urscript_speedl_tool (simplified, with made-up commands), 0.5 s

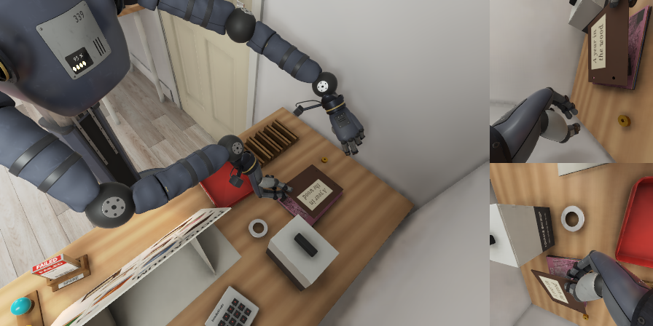R 148 668 360, 98 17 -9, -19 95 -23, 0, tips 14 40 124, 22 53 125, 4 52 125, -10 40 62, -21 38 54. L 357 643 511, 52 86 -2, -16 12 98, 15, tips 15 -32 125, 23 -62 126, 6 -62 125, -10 -40 66, -21 -39 60. Base. Camera 743, 3 82 57, 100 -3 0

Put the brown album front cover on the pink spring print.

right: speedl(in_tool([-0.009, 0.021, 0.010, -0.04, 0.01, -0.09]), a=5)
right: rq_move(254)
right: set_thumb([0.000, 0.000, 0.000])
right: set_index([0.000, 0.000, 0.000])
right: set_middle([0.000, 0.000, 0.000])
right: set_ring([0.000, 0.000, 0.000])
right: set_little([0.000, 0.000, 0.000])
left: speedl(in_tool([0.000, 0.000, 0.000, 0.00, 0.00, 0.00]), a=5)
left: rq_move(215)
left: set_thumb([0.000, 0.000, 0.000])
left: set_index([0.000, 0.000, 0.000])
left: set_middle([0.000, 0.000, 0.000])
left: set_ring([0.000, 0.000, 0.000])
left: set_little([0.000, 0.000, 0.000])
set_base([0.000, 0.000, 0.000])
